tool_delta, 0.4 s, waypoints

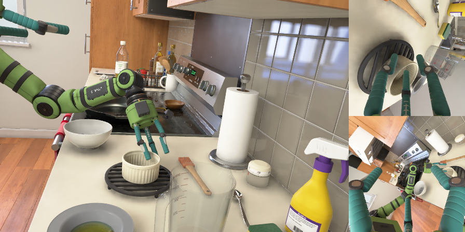R -211 0 498, 50 8 86, 79 36 -49, 102. L -13 327 720, 43 72 -54, 79 -59 -16, 45. Camera 396, 3 29 96, 99 -11 0

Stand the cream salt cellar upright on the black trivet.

R500500500500500500501 L485533423500500500538
